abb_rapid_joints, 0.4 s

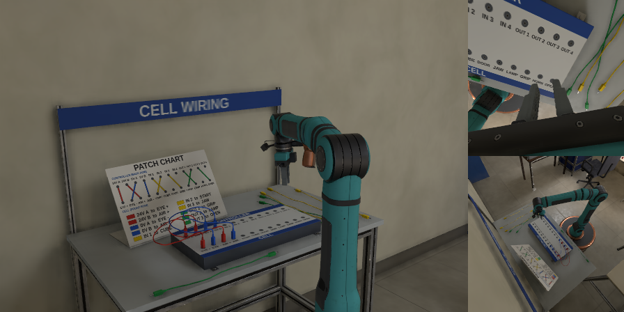R joints 26 -6 101 -3 88 121, 530 -242 188, -7 -3 -100, 54 -84 -2, 23. Camera -681 878 694, 79 -57 -24, -59 -81 -2
MoveAbsJ [26.0,-5.5,100.6,-3.1,87.8,121.3], vmax, fine, tool0;
g_MoveTo 22.8;

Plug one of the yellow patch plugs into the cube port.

MoveAbsJ [32.1,3.4,98.7,-18.8,96.6,134.4], vmax, fine, tool0;
